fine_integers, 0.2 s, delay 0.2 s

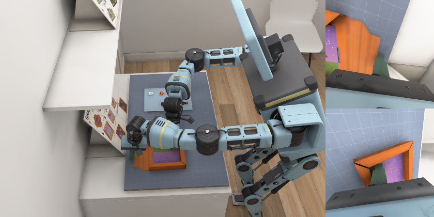R 519 105 27, -1 48 -88, -3 87 48, 0. L 721 152 25, 18 1 -98, 98 3 18, 0. Base. Camera 571 1129 1279, 0 -72 -70, -100 3 -2
51871,10528,2701,558,-30355,-7827,0,72146,15170,2549,20930,21586,1989,0,0,0,0

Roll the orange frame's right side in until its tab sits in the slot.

51878,10548,1430,538,-30400,-7619,0,71377,15173,1756,21131,21730,1686,0,-13,1,2
